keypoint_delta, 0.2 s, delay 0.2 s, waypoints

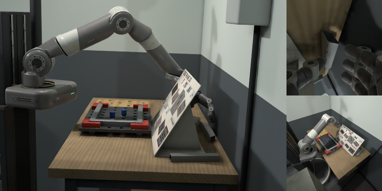R 287 445 1656, 44 60 -67, 85 -51 10, 32, tips 0 -29 176, 30 27 178, 0 27 178, -30 27 178. Base. Camera 483, 1 21 98, 100 -4 0

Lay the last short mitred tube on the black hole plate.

R499513495498503500505498501t500500500i500500500m500500500r500500500 B500500500
